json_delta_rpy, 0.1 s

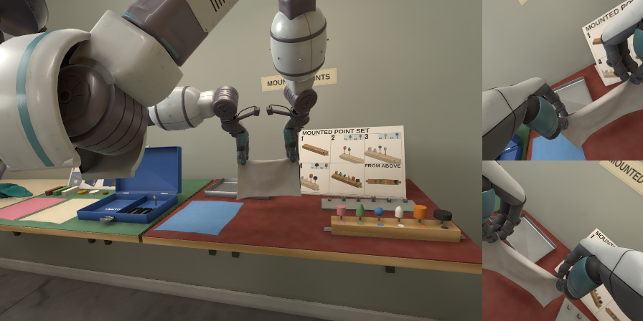R 643 -550 201, 1 -1 -100, 100 3 1, 0, tips 23 49 152, 31 66 154, 7 59 154. L 644 -361 201, 0 0 -100, -100 3 0, 0, tips 23 -51 151, 29 -70 153, 6 -62 154. Base. Camera -324 -478 412, 97 12 -21, 11 -99 -9

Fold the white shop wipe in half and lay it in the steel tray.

{}
